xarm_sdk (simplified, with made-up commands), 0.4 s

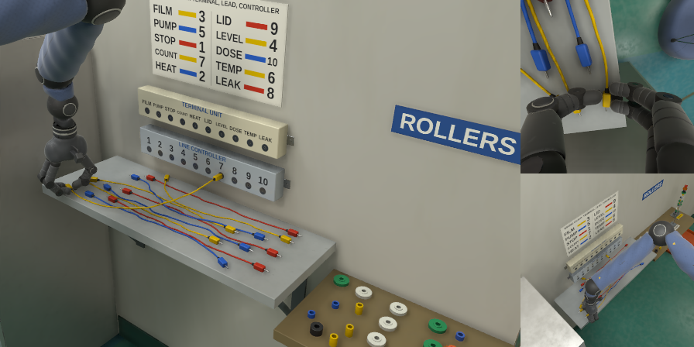R 724 153 7, 1 13 -99, -99 10 0, 11, tips 0 -20 159, 15 12 160, -15 16 160. Base. Camera 162 -1105 697, 66 61 -43, 70 -72 5
arm.set_servo_cartesian([724.4, 153.2, 6.9, -179.9, 7.5, -95.8])
arm.set_gripper_position(63)
arm.move_thumb(0.0, -19.5, 159.0)
arm.move_index(15.2, 12.0, 160.4)
arm.move_middle(-15.2, 16.4, 160.1)
base.move(0.0, 0.0, 0.0)

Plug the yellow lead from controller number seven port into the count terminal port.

arm.set_servo_cartesian([724.4, 153.2, 7.0, -179.9, 7.5, -95.8])
arm.set_gripper_position(0)
arm.move_thumb(0.0, -10.2, 154.4)
arm.move_index(15.2, 5.2, 157.2)
arm.move_middle(-15.2, 9.9, 157.0)
